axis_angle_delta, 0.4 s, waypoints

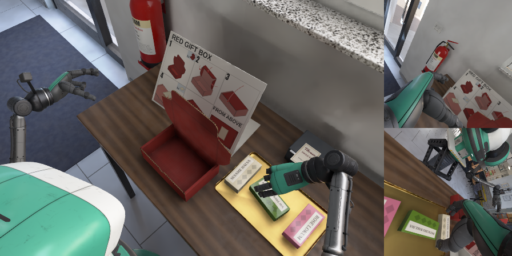R 478 -281 128, 28 25 -93, -72 69 -3, 70, tips 15 6 125, 24 92 125, 6 91 125, -10 40 66, -21 39 60. L 475 358 252, 56 -77 -31, -81 -59 2, 96, tips 15 12 123, 23 -106 124, 6 -106 125, -10 -40 66, -22 -39 60. Base. Camera 72 -257 925, 49 30 -82, 49 -87 -3

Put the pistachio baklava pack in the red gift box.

right position: -0.3 -0.6 -2.1; rotation: 0.48 -0.21 0.85 16.4; thumb: 0.0 -0.1 0.0; index: 0.0 -0.2 0.0; middle: 0.0 -0.1 0.0; ring: 0.0 0.0 0.0; little: 0.0 0.0 0.0
left position: 0.0 0.0 0.0; thumb: 0.0 0.0 0.0; index: -0.1 0.0 0.0; middle: 0.0 0.0 0.0; little: 0.0 0.0 0.0
